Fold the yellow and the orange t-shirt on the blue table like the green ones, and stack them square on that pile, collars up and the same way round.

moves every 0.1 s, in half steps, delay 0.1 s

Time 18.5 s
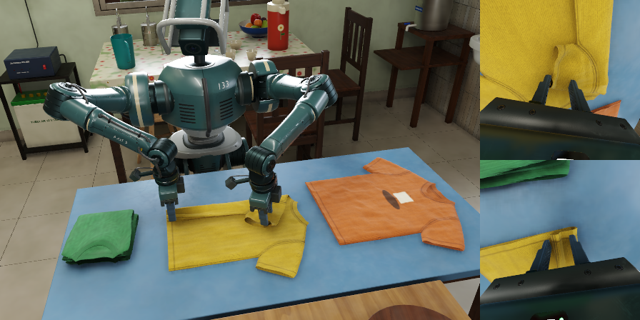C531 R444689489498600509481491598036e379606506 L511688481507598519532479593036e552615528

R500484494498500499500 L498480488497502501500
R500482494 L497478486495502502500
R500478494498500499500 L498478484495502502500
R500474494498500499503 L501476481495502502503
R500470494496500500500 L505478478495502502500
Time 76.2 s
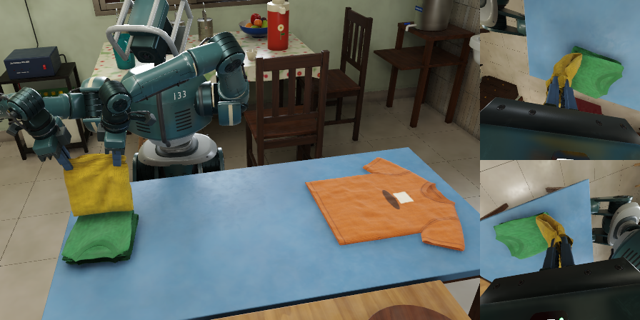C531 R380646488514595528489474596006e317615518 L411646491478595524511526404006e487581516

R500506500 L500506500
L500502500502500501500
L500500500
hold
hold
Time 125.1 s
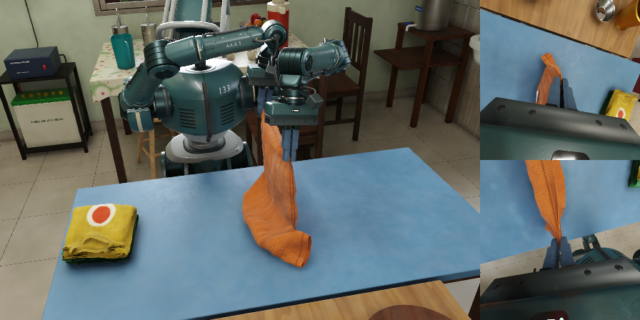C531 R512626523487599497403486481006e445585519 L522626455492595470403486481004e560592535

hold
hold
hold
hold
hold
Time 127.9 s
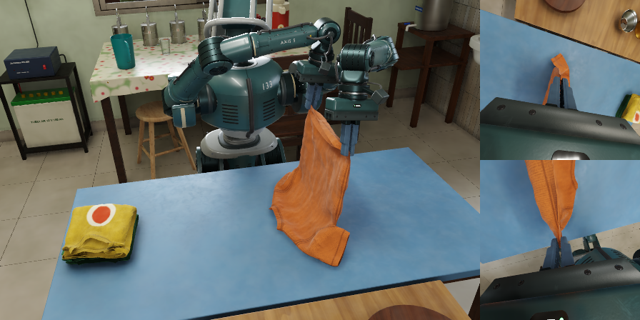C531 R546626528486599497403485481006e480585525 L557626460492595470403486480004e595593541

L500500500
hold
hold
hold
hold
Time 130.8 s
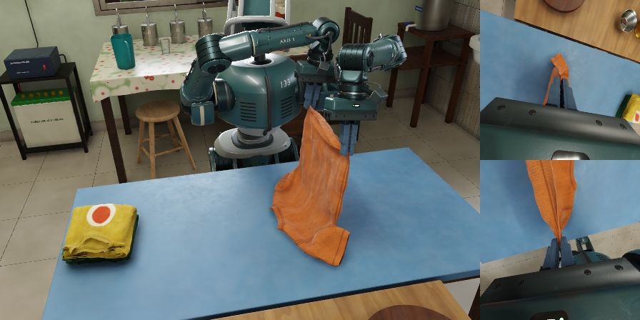C531 R545626528486599497403486481006e479582521 L556626460493595470403486480004e600592538

R467500495 L467498495 B500517500
R467500495 L470500494 B500516500
R468500493 L470500494 B500516500
R470500494 L470500494 B500515500
R472500495 L472500495 B500514500
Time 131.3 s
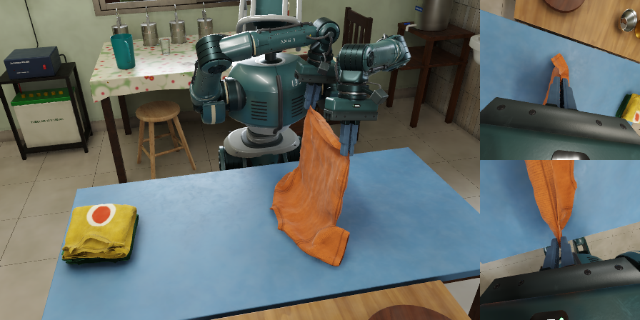C531 R545626528486599497403486481006e480583520 L556626460492595470403486481004e602591537

R474498496e475496498 L474500494 B500514499
R474500496e476496501 L474500494 B500513499
R477500497e478500500 L478498495 B500512500
R480500496e482502497 L480500496 B500510500
R484498498e484500498 L482500497 B500509500
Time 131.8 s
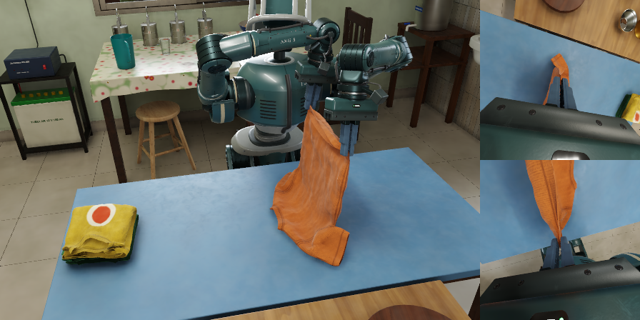C531 R545626528486599497403486481006e480583520 L556626460492595470403486481004e603592536

R484500498e486500498 L484500498 B500508500
R488500497 L487500499 B500507500
R492500499 L492500499 B500505500
R494500500 L494500498 B500503500
L496500498
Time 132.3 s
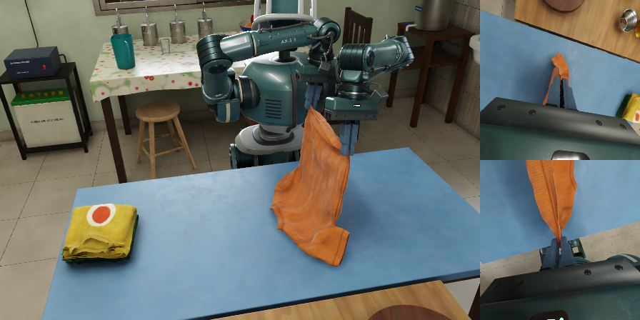C531 R546626528486599497403486481006e480583520 L556626460492595470403486481004e604592536

R498500499
hold
hold
hold
hold
R508510501 L508510501502500501500
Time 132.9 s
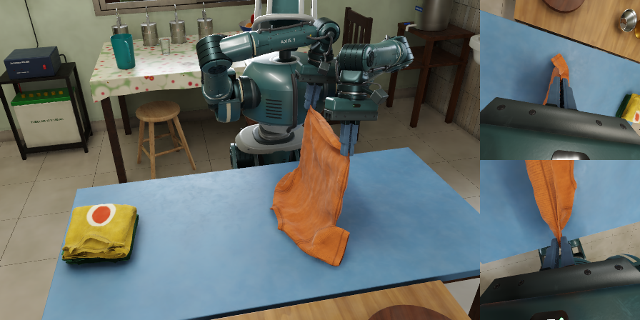C531 R545626528486599497403486481006e480583520 L556626460492595470403486481004e603592536

R514522504 L516522504
R520530504499500502500 L522530505503500503500
R524534506 L524534506505502504500
R527538507499500502500 L526538504506502502500
R528540505e531508498 L528542505506502502500
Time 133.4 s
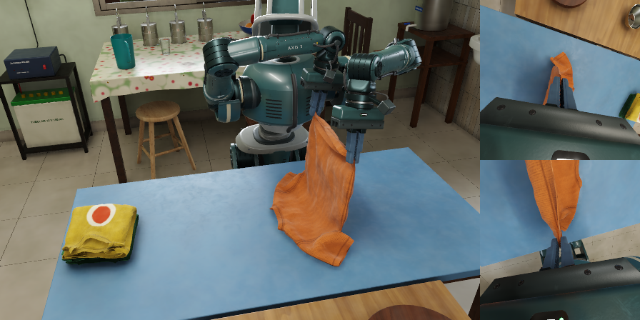C531 R550632529485599497403485481006e484585519 L560632461490596473403485481004e609594536

R530542506499500502500e533508499 L530544506506500502500
R530544506e536512496 L532544507507500505500
R532548507501500503500e539516495 L532546507507502505500
R534548506e540516497 L532548507507502503500
R534548508499500502500 L532548507506502502500
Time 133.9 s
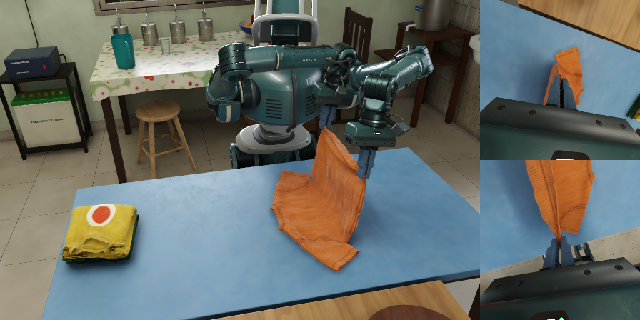C531 R559645531483598497403482482006e494588518 L569645463487597479403483481004e619599536

R534548508 L534548508505502504500
R534548508499498502500 L534548508507502505500
R532546507 L532546507507500503500
R530544506499500502500e537518505 L529546508506500502500
R528540505e536516506 L530542506506502502500
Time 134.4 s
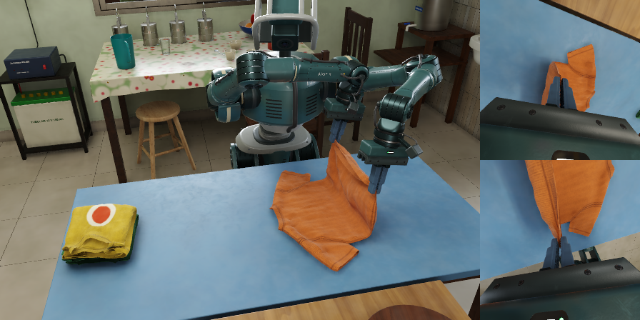C531 R568658533481598496404481481006e505594518 L578658465484597484404481481004e627606537

R526538506e533516505 L527538507506502502500
R524534506500500500500 L524534506505500504500
R520530504 L520530504
R518526503 L518526503504502502500
R510516502500500500500
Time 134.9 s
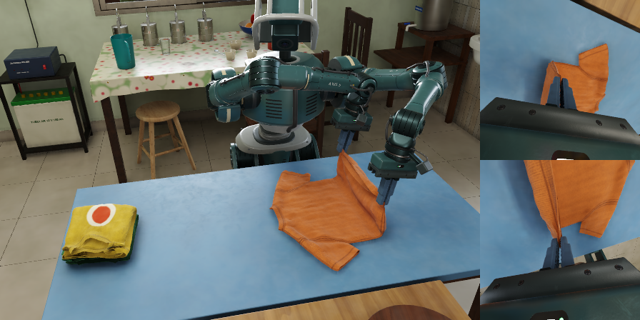C531 R574668534480598496404480481006e513598519 L584667467481597488404479481004e632611538

L502504501
hold
R500498500 L500500500
hold
hold
hold
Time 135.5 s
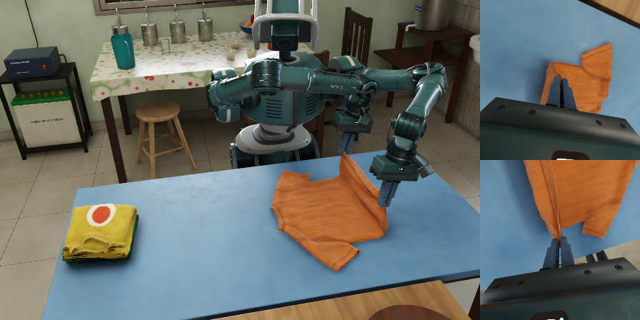C531 R575669535480598496404479481006e515599519 L585669467481598489404479482004e633613538

B500504500
B500512500
B500521499
B500527499
B500530499
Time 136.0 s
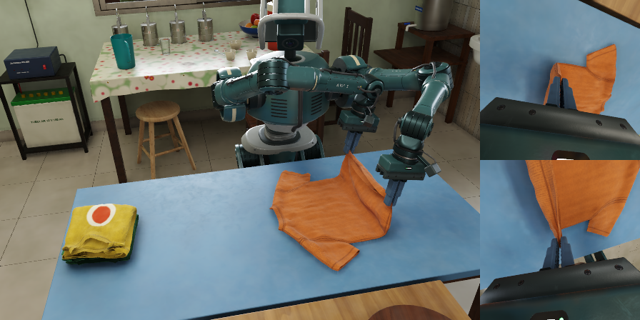C531 R581669536480598496404480482006e519599520 L591669468481598489404479482004e637613539

B500530499
B500527499
B500522499
B500515499
hold
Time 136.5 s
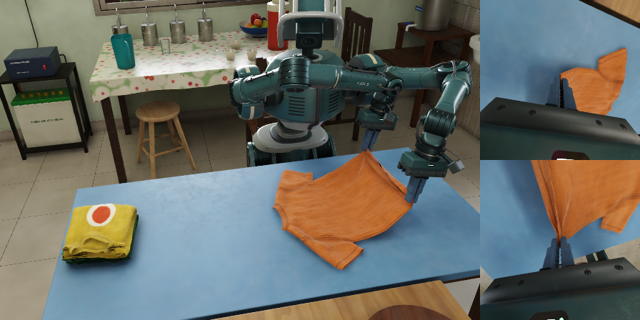C531 R594669538480598496404479482006e534599523 L604669470481598489404479482004e652613541

hold
R498500499500500500500
hold
hold
hold
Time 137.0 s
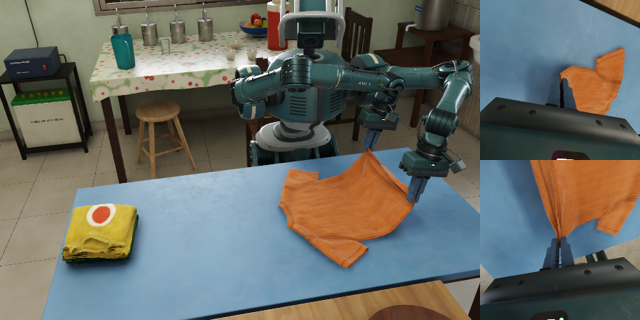C531 R595669538480598496404479482006e535599523 L605669470481598489404479483004e653613542

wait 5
R497500497 L497500497 B499501500
R494500493 L494500493 B497503500
R489500489 L489500489 B495505501
R486500486 L485500485 B494507501
R484500480 L482500480 B493509501
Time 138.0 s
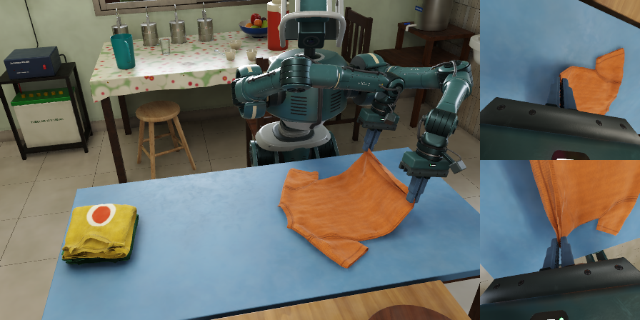C531 R595669538480598496404479482006e535599524 L605669470481598490404479482004e652613542

R483500478 L481500477 B491510501
R481500479 L481500479 B490511502
R479500478500502500500 L479500478 B490511502
R481500477 L480500476 B491511501
R483500478 L481500479500502500500 B492509501
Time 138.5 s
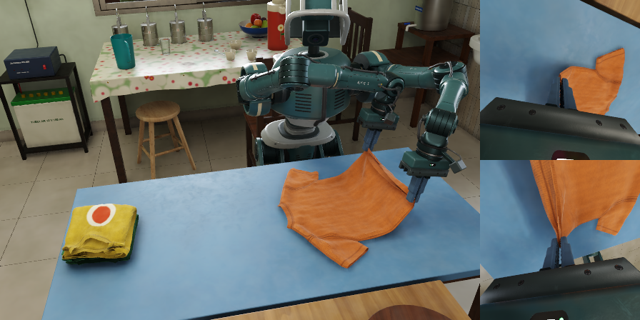C531 R595669538480598496404479482006e534600526 L605669471481598489404479482004e650614543

R485500483 L484500482 B493508501
R488500488 L488500486 B494506501
R492500492e493494501 L493500491 B496505500
L495500496
R499498497 L499500497
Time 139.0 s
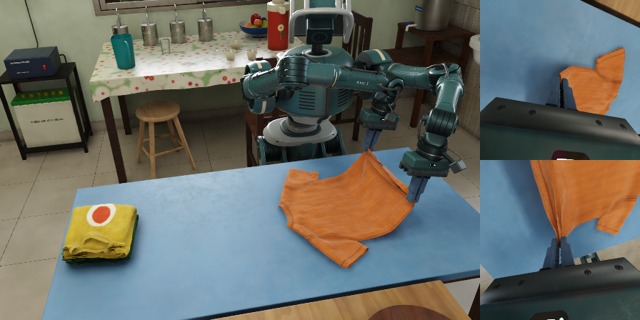C531 R595669539480598496404479482006e534600529 L605669471481598490404479482004e647616545

hold
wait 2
R500500500
hold
R502504501 L504504502
R508510501 L510510502
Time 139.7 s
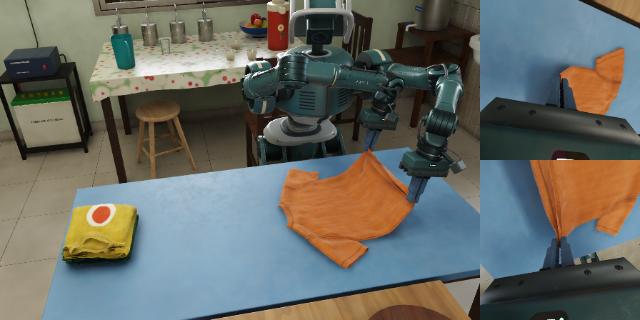C531 R595669538480598496404479482006e534599529 L605669470481598490404479483004e647616545

R516518504 L514516502502500501500
R520524504 L518522503504500502500
R520528504 L522530505504500502500
R522534505 L524536506504500502500
R522538505 L524538506504500500500
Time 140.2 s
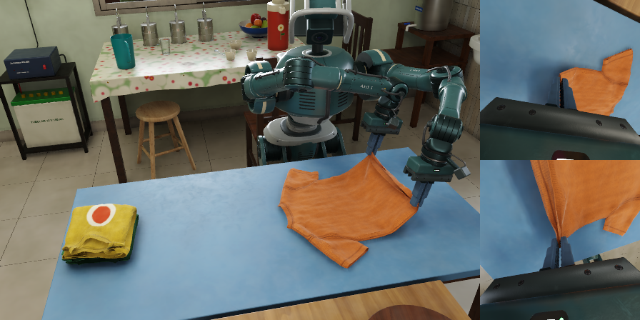C531 R599674539480598496404479482006e538603529 L609674471480598492404479482004e650618545

R522540505e528518505 L522540505
R520540504 L519542506504500502500
R518540503 L519540506504500502500
R516538502500498500500 L516536502
R512532503 L512530503502500501500
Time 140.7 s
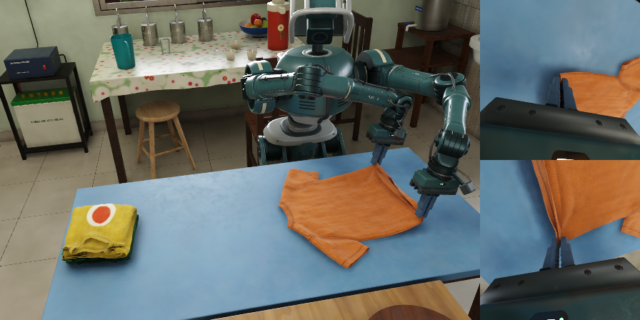C531 R604684540479598496404479482006e545609530 L615685473480598495404479481004e653624545

R507522503 L507522503
L504510502
hold
hold
hold
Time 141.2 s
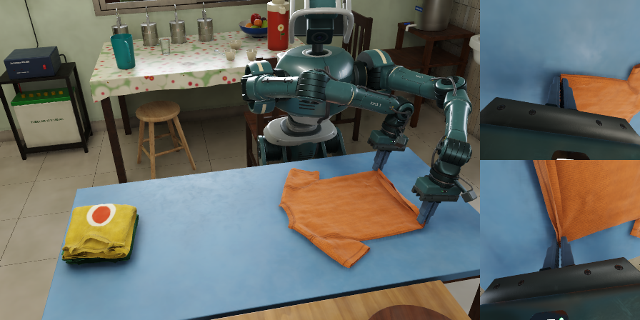C531 R606689541479598496404479481006e547612530 L616689473479598496404479481004e654626546

R504500502500500500506 L503500499500500500510
R506500500500500500518 L506500500501500498520
R512502503500500496500 L512500503502500496500
R516502502501500492521 L516500502501500492520
R518502503501500492500 L520502504502500490500
R520502504502500490506e504502502 L520502504502500490506
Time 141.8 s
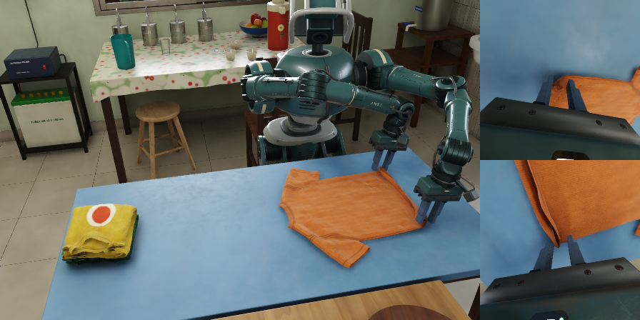C531 R608689541481598496404481481028e548612530 L618689473481598496404481481028e654626546

R522502505503500488500e500500500 L520502504502500490500
R523502503504500486500e498498499 L522502505503500488500
R523500503502500486500e497502497 L523500503502500486500
R522498505501500487500 L523496503502500486500
R522490505503500488500 L520490504503500488500
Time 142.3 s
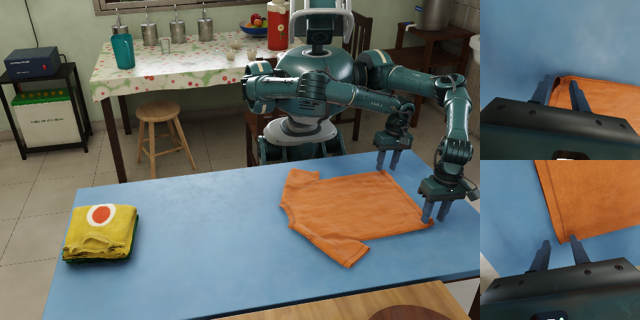C531 R614690542492600499402491481038e548613530 L624690475492600499402491481038e654624546

R518484503502500490500 L518484503502500490500
R514476502 L514476502
R512474503 L510474502
R506482502 L506482502
hold
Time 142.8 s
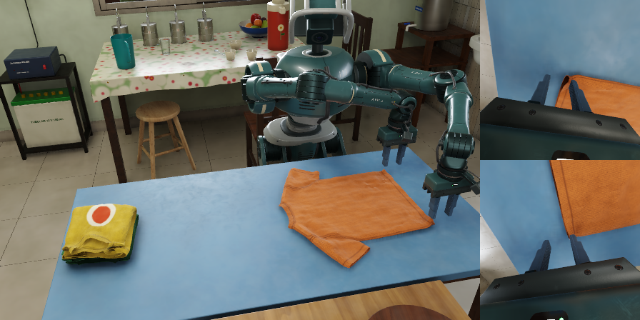C531 R619685543500600500402500481038e547612530 L629685475500600500402500481038e654621546

hold
L500500500
R498500499500502500500
R487494499500510500500 L499496502500506500500
R477486499500518500500 L498490504500512500500
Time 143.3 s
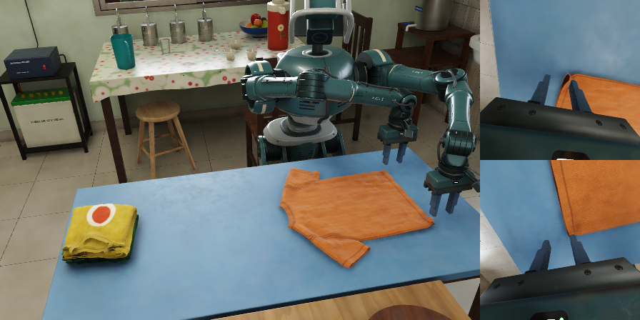C531 R618684543500600500402500482038e547612530 L629684476500600500402500481038e654621546

R470484500501524498500e472474495 L498486506500514500500
R463484500500528500500 L499486508500516500500
R459484500500530500500 L496486514500518500500
R459484500500530500500 L495486517500520500500
R454486500500530500500 L493486523502522501500
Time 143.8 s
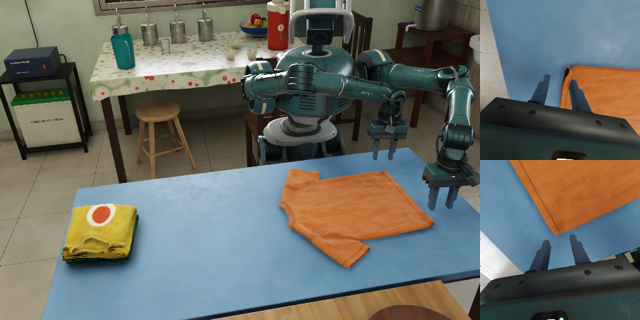C531 R609680543500600500400500507038e539606528 L628681478500600500400500496038e656619548

R452486502500532500500 L492486529502524501500
R447488502500534500500e455470499 L490486535500526500500
R445488501500534500500e454470500 L488488540500526500500
R444490500499536502500e452474502 L485490546500526500500
R443492502502538501500e449476503 L486492550500528500500
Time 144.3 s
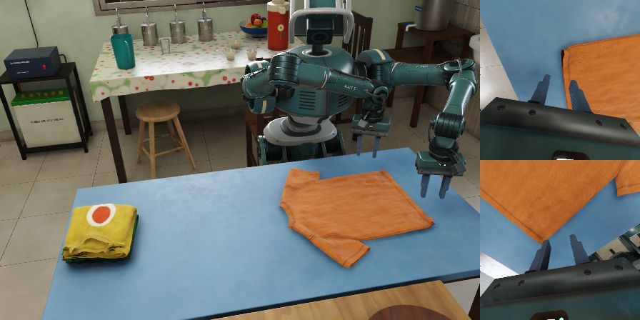C531 R597677543501600500406501534038e527598527 L626677486500600500401500517038e662615552

R440494503502538501500 L483492556502530501500
R438494502500538500500 L482494560502530501500e526484526
R438496502499538502500 L480498563500530500500
R440498503499538502500 L479500565500532500500
R440502503500538500500 L479500565502532501500
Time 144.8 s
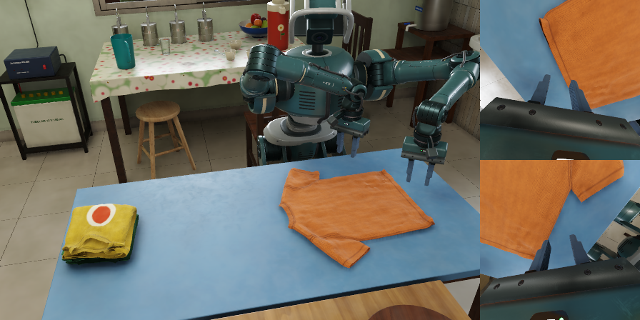C531 R579675544500600500426500567038e513592528 L621676503500600499411501546038e669611559

R440502503500538500500e446482514 L481502566502532501500
R442502504500538500500e451482519 L481506566502532501500
R445504503500538500500e451484519 L481508566502532501500
R447508502500538500500 L481510561500530500500
R449508503499538502500 L481510557500530500500
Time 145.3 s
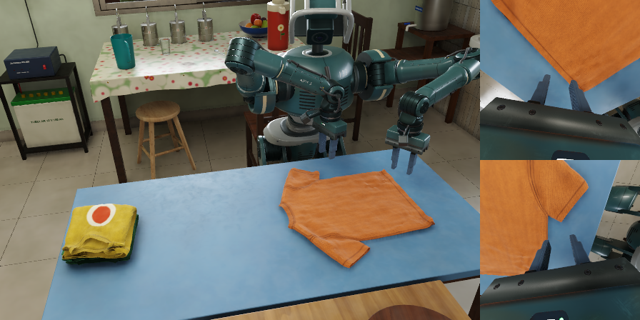C531 R563676544501600500455500589038e498588532 L615677521500600500429500570038e675611565

R453510504499538502500 L483510551502530501500
R457510504500538500500 L484512548502528501500
R462512504500536500500 L487514542500528500500e504498506
R465512501500534500500 L489514537500528500500
R470514500500534500500e479494513 L491514531502526501500
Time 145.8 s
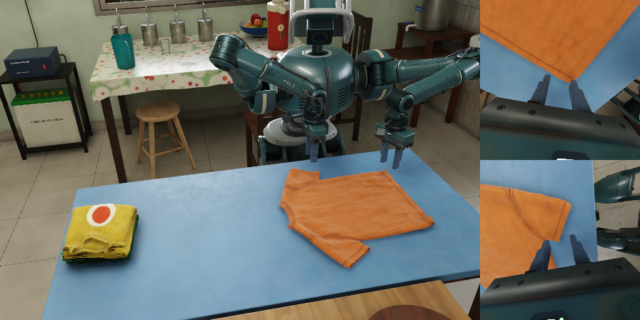C531 R552679545500600499488501599038e488587535 L611680534500600499451501587038e677612568

R473514502500534500500e486492512 L491514527502524501500
R478514502500532500500e490494509 L493514521500522500500
R480514500500530500500 L496514516500522500500
R485514500499528502500 L498512510500520500500
R488514502499526502500e494510493 L499510508500516500500
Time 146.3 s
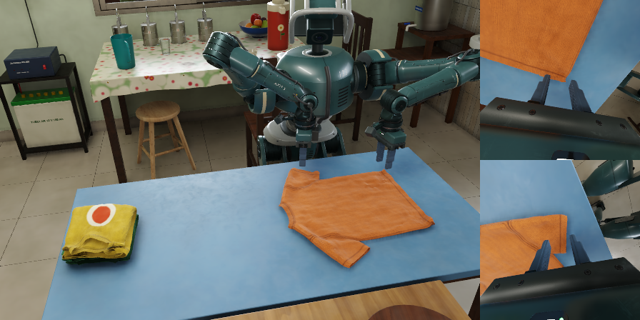C531 R545683545500600500518500598038e483585538 L609684540500600500471500596038e678613568

R491516501500526500500e488520486 L498510504500514500500
R494514500500522500500e491516490 L499508502500512500500
R496508498500514500500e500506496
R500502500 L500502500500502500500
hold
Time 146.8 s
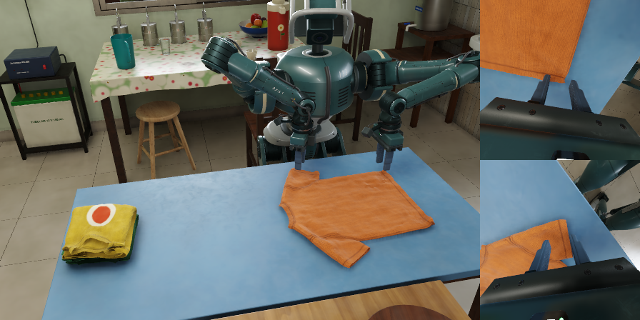C531 R543686545500600500536500593038e482588536 L609686541500600500481500598038e678614568

L500500500
R500502500 L500500500
R502512501e501516487 L500512500
R502524501500502500500e501530477 L498524499
R503526499500504500500e505526478 L498526499
R502522501 L500524500
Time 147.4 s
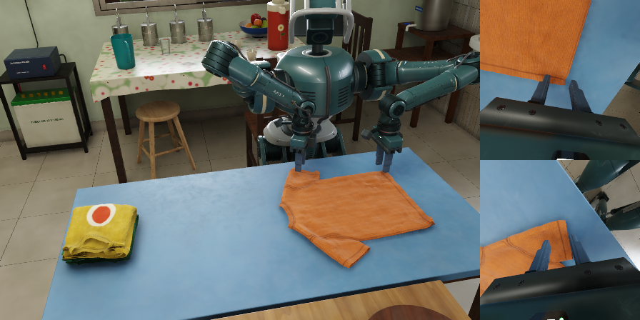C531 R544689545500600500537500593038e483591534 L609689540500600500481500598038e678616567

R502520501500502500500 L500520500
R500518500e502520486 L500516500
R500514500e495526485 L500514500
R500510500e494522489 L500512500
R501506498e496512494
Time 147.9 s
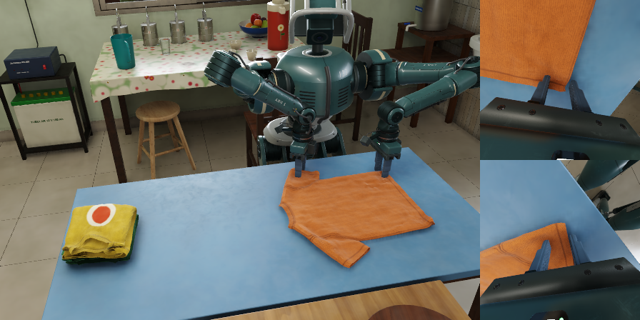C531 R544694545500600500539500592039e484596530 L609694540500600500481500598038e677618565

hold
L500504500
hold
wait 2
R500502500500500500495 L500504500502500501495
R499502497 L501504498
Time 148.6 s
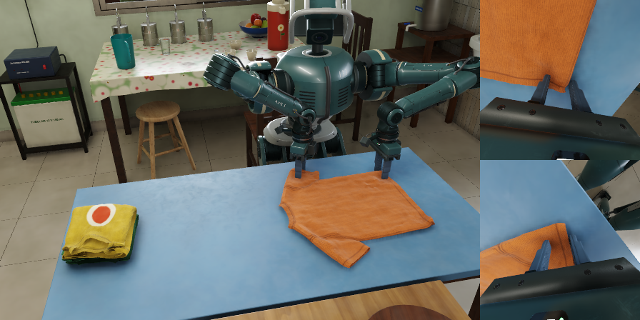C531 R544694545500600499539501592038e484598529 L609694540500600499481501598038e677618565

R499504497502500501494 L502504496502500501492
R498502495 L502504496
R498502495501500498495 L502504496503500499495
R496504494 L502504494
R497502497502498501495 L502504496502500501495
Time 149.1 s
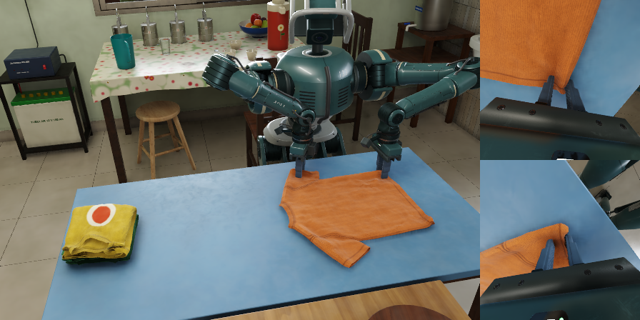C531 R544694544500600499539500592024e483598529 L609694539500600500481500598024e677618565

R498504495 L502504494500500500500
R498504495500500500495 L502504494500500500495
L500504494
R498504495500500500493 L502504494502500501493
R497504492502500501493 L503504493502500501493
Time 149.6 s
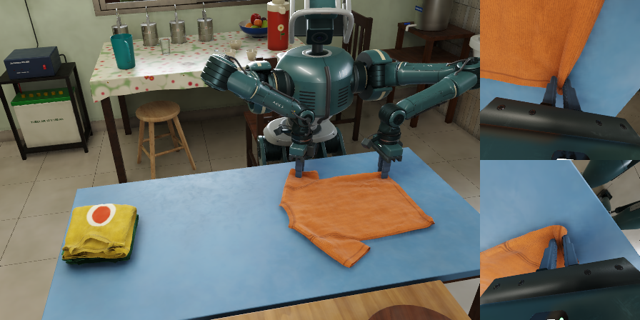C531 R543694543500600499538501592011e482598529 L609694538500600499481501598010e677619565

R496504494e486516496 L502504494
R495504496
R497504497
L501504498
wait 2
R501490492503494499500 L502498496503500499500
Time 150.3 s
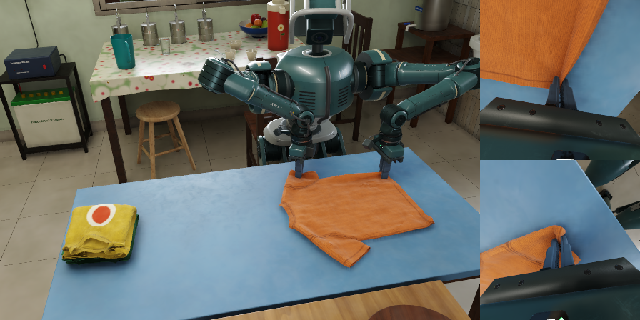C531 R543694541500600500538500592006e479600529 L610694537500600500481500598004e677619565

R502478484505488498500 L500492494504500500500
R503470477505484498500 L501488492506500500500
R506468476507484499500 L501488492508500501500
R507466473507482499500 L501488492508500501500
R506466470508480497500 L501488492508500501500
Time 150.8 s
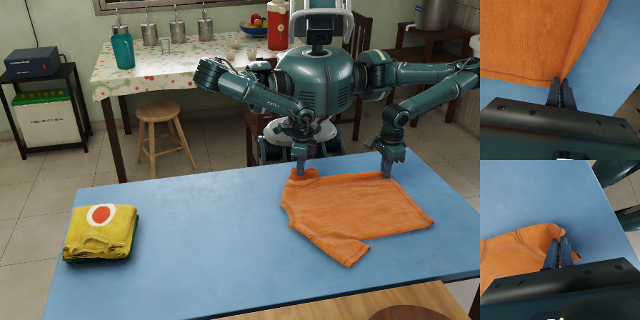C531 R543688537501600504529496596005e475600531 L610692535499600505481495598004e676618564

R506464470510478498500 L502486490507500503500
R507466468512476498500 L502488490510500502500
R508466464511476500500 L502490490510500502500
R506470464509476499500 L503488488510500502500
R506474464511474500500e515500491 L503488488510500502500
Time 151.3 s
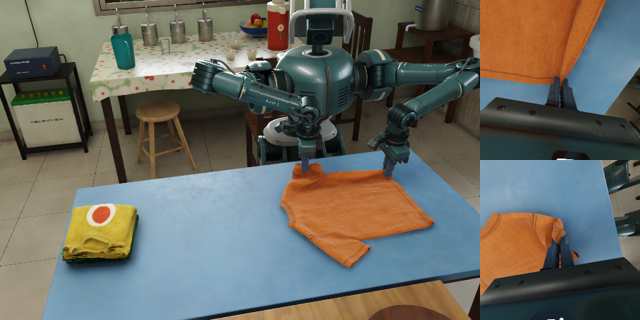C531 R545679528501599513508487599005e474602531 L610689533497599513481487597004e675618563

R507476462511472500500 L501492487510500502500
R507482462511472500500 L503494488513500501500
R507488462513472501500 L503496488513500501500
R508494460512472503500 L503498488510500502500
R508500460509474504500 L503498488510500502500
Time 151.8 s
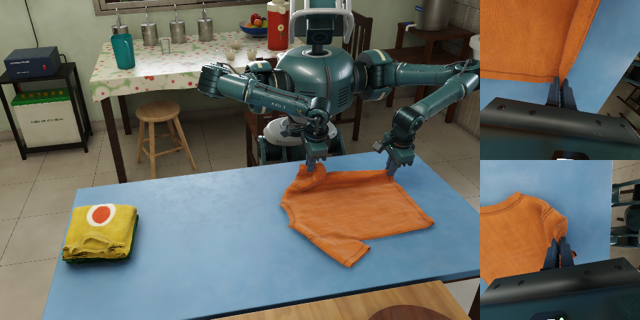C531 R547673518496597523483476596005e479604527 L611686529496597523481476595004e673619561

R507508462509474504500 L503500488512500503500
R507512462510474502500e541514480 L503502488512500503500
R507518462509474504500 L502504490510500502500
R506520464509474504500 L502504490510500502500
R506524464508474506500 L502506490511500500500
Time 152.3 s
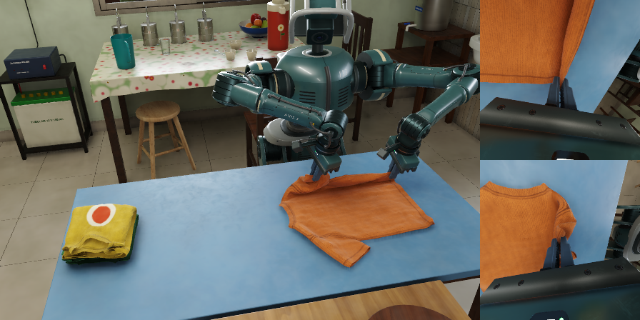C531 R549675508486594531461466586005e490608522 L612686526493594533482466592004e671621558

R506526466508476506500 L503508488510500502500
R505528467507478505500 L502508490508500501500
R504528469507480505500 L501506492508500501500
R504526474507480505500 L501506492508500501500
R506524476505482504500 L501506492506500500500
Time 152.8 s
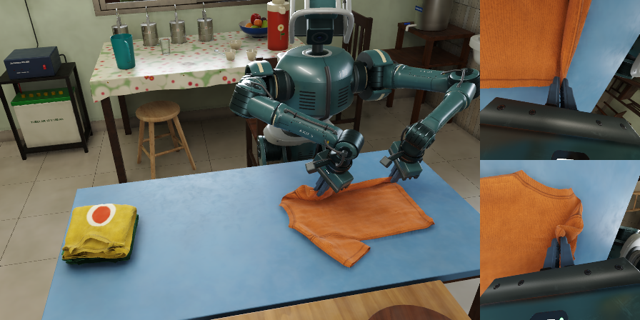C531 R551681500476591534447459574005e502616518 L612688524492591540483459589004e668624555

R505522478505484504500 L501506492506500500500
R504520480503486503500e534512497 L502506494506500500500
R503512488501492503500 Le493500495
hold
R498500499
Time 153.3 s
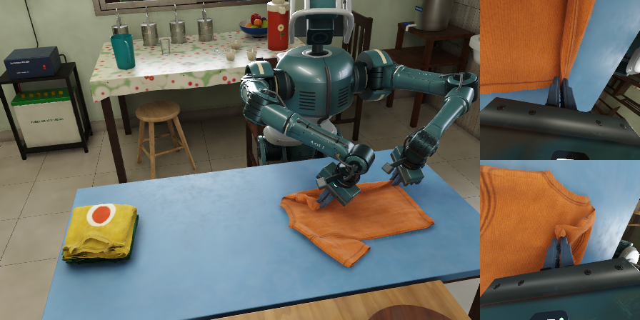C531 R552687494467588534438453563005e510620516 L613690522491588546483453587004e665626552

hold
hold
hold
R503500499497500497507 L499500497496500500508
R506500496494500493519 L500500494492500499520
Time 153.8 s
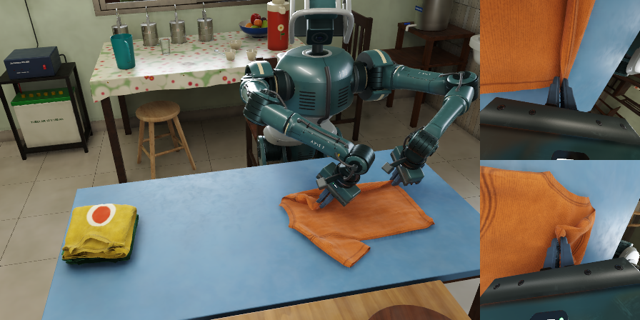C531 R552687493467588533438453563005e510620516 L613689522491588546483453587004e665625553

R508500492490500492500 L503500488488500497500
R511500489489500489521 L502500486484500498522
R512500488486500486500 L503500482482500497500
R514502486485500485506 L504500480478500495506
R515504485483500484500 L505500478477500497500
